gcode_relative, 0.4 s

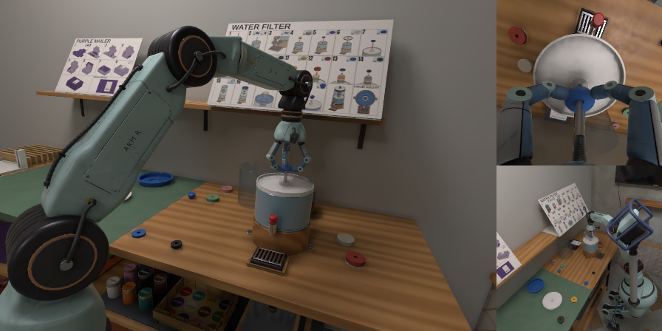R 489 -244 242, -1 0 -100, 20 98 0, 36, tips 0 -25 132, 23 13 132, -23 14 132. Base. Camera -274 -387 484, 90 32 -29, 34 -94 5

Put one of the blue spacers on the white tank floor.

G91 G1 X-0.2 Y-0.7 Z-2.4 A0.0 B0.0 C0.0 S21.6
M100 (thumb) 0.0 -2.8 1.7
M100 (index) 3.8 3.1 2.0
M100 (middle) -4.7 1.7 2.0
